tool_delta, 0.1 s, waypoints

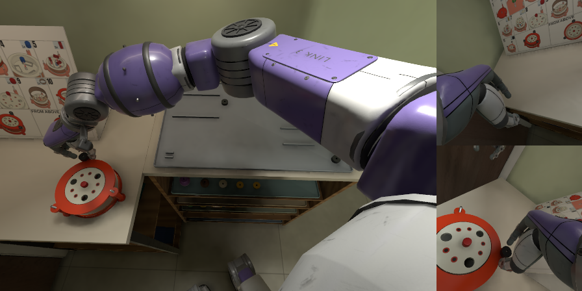R -352 465 244, -6 100 -1, -100 -6 -3, 19, tips 16 23 124, 15 69 126, 7 45 64, -10 42 59. L -568 401 38, 0 100 0, 63 0 -77, 22, tips 15 -21 124, 15 -72 125, 6 -43 74, -10 -40 66. Base. Head -29 60. Camera 534, 0 86 51, 100 0 0

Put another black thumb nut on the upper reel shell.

R500501482501500501499t499501500i500501500m499498508r500499506 L501500500500500500499t500500500i500501500m500500500r500500500 B500500500 E497496
